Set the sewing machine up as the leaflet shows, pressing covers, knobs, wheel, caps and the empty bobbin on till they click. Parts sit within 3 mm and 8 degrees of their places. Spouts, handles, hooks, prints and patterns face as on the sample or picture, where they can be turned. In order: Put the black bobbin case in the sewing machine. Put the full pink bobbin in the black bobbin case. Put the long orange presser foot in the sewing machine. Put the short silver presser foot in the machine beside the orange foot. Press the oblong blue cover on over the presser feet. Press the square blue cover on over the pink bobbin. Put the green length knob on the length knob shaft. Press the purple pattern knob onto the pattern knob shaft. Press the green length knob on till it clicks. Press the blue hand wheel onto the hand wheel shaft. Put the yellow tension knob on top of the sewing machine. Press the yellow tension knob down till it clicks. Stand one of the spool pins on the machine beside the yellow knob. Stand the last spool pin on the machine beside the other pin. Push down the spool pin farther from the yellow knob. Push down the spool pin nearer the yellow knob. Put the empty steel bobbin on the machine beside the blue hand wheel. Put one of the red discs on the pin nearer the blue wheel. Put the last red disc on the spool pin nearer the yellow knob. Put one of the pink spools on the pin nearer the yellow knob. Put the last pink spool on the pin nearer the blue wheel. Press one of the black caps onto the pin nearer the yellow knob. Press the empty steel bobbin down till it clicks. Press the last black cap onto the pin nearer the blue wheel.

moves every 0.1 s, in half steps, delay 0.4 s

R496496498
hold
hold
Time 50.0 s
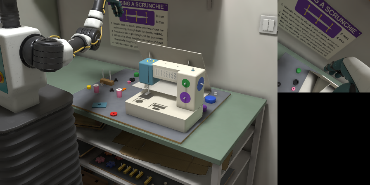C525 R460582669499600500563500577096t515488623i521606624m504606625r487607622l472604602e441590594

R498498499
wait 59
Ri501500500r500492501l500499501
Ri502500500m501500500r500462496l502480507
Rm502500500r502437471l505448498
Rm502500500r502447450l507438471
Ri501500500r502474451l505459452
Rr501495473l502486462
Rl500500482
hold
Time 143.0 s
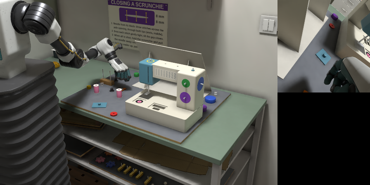C525 R474673665500600500577499436013t517527606i517567608m506543575r490540566l479539559e417617610

hold
hold
hold
hold
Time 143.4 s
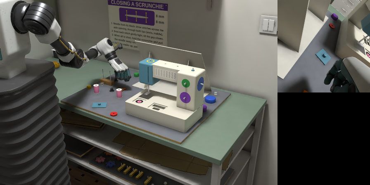C525 R474673665500600500577499436013t517527606i517567608m506543575r490540566l479539559e417617610

hold
R494510495500498500500
R489524490
R486540487500496500500
R487542490502496501500
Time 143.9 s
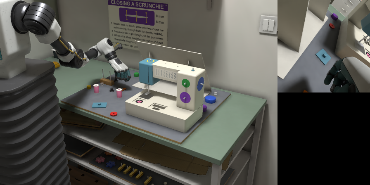C525 R474673665500600500577499436013t517527606i517567608m506543575r490540566l479539559e417617610

R491538491
R494530495
R496524498
R498520499
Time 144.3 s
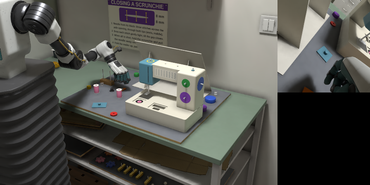C525 R473677664500600499578499437013t517527606i517567608m506543575r490540566l479539559e416618609

R498512499
hold
hold
Rt501505500i501495500
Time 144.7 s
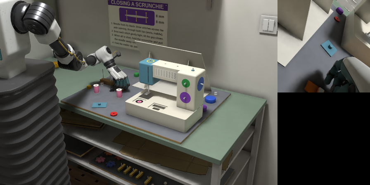C525 R472684663500600500579500438013t517527606i517567608m506543575r490540566l479539559e416619608

hold
Rt500504500i500495500
Rt500502500i500495500
Ri501495500
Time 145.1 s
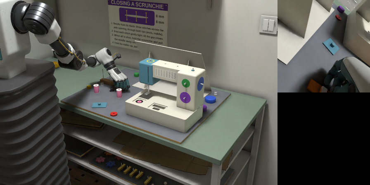C525 R472686663500600500579500438013t517527606i517567608m506543575r490540566l479539559e416618609

Rt500502500i501495500
Rt500503500i501494500
Rt500500499i500499499m500500499r500500499
Rm500500498r500500498l500500499
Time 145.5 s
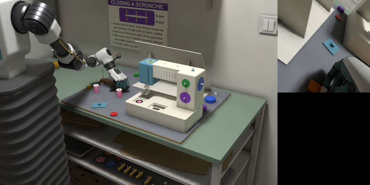C525 R472686663500600500579500438005t518532606i518560608m506543575r490540566l479539559e416618609

Rm500500497
R498494499t500502499i500499499r500501498l500500499
R498482499t500501500l500500499
R498468499
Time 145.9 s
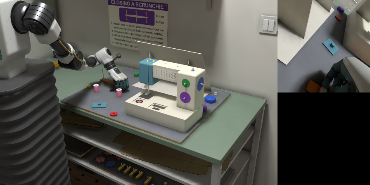C525 R472686663500600500579500438003t517532607i519558609m506543575r490540566l479539559e416618609

R499454502
R502446505
R507444510
R509446513
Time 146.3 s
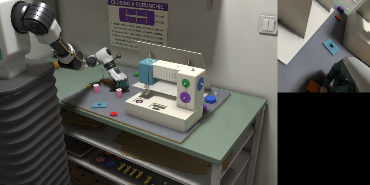C525 R472685663500600500579500438003t518532606i518558608m506543572r490541564l479539558e416619608

R507464510
hold
R498494499
hold
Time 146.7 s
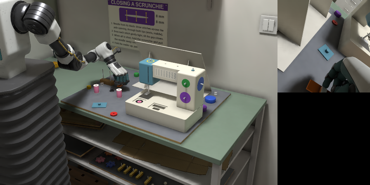C525 R472676664500600500579500438003t518532606i518558608m506543572r490541564l479539558e416619608

hold
hold
hold
hold
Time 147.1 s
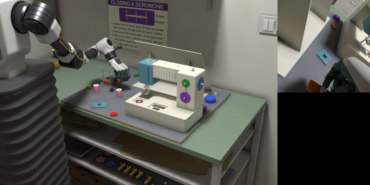C525 R474672665500600500579500438003t518532606i518558608m506543572r490541564l479539558e417618609

hold
hold
R505482498498496499500
R514466498497492496500
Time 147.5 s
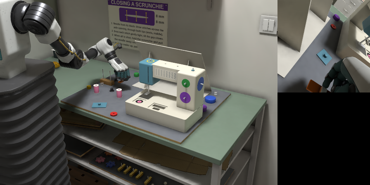C525 R474672665500600500579500438003t518532606i518558608m506543572r490541564l479539558e417618610

R524448496495488496500
R528442493495486496500
R528448487493488497500
R523460484493490497500
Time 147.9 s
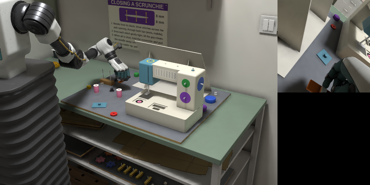C525 R474672665500600500579500439003t518532606i518558608m506543572r490541564l479539558e417618609

R512478488
hold
hold
hold
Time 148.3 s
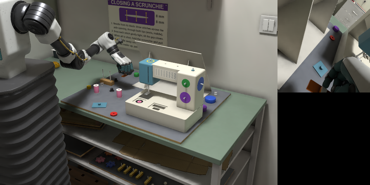C525 R479662664502600496584496446003t518532606i518558608m506543572r490541564l479539558e419618608

hold
hold
hold
B498499502
B495497504
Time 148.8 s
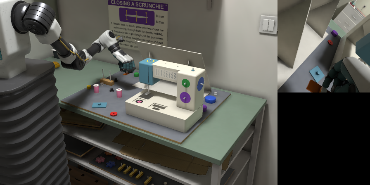C525 R481660663503600494585494448003t518532606i518558608m506543572r490541564l479539558e420618608

B493494506
B491492508
B488491510
B486489512
